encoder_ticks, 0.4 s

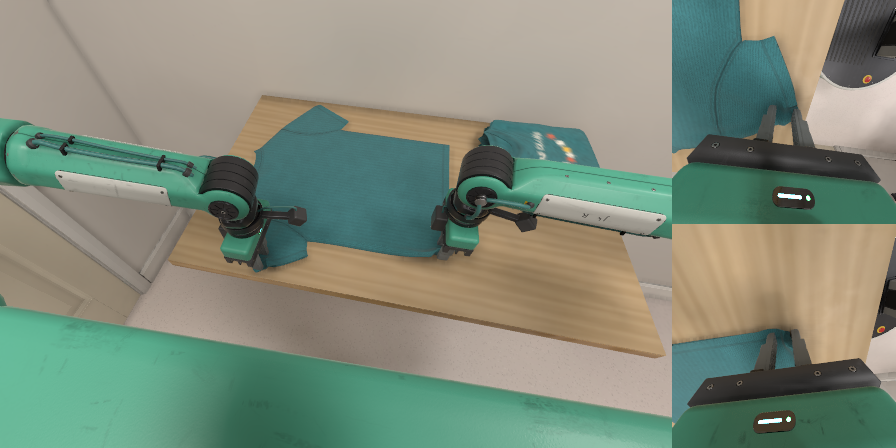R joints 78 43 -95 120 -105 83 -10, 469 -155 15, 1 0 -100, -100 4 -1, 22. L joints 86 53 -108 134 73 -77 -10, 392 206 15, 0 0 -100, -100 5 0, 23. Torso joints 559. Base. Camera 125 11 559, 56 9 -82, 15 -99 0
2935,2540,970,3411,855,2991,1935,22,3023,2655,824,3568,2877,1174,1935,23,559,0,0,2048

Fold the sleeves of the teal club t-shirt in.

2932,2539,968,3408,857,2990,1933,17,3022,2654,823,3567,2876,1176,1935,18,559,0,0,2048
